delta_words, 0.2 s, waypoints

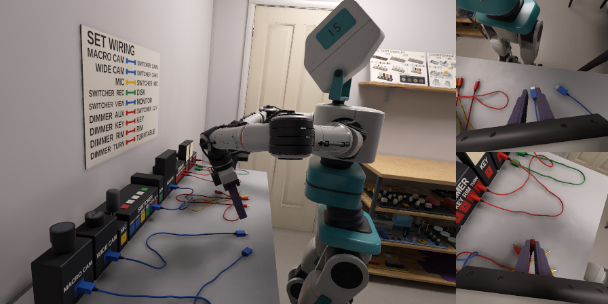R 36 406 1161, -7 94 33, 98 1 18, 12. L 77 387 799, 42 91 8, 18 1 -98, 21. Base. Camera 468, 2 23 97, 100 -9 0

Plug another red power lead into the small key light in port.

R right 11 up 5 away 48 ccw 6 close 11 L down 1 tipaway 0 B500500500
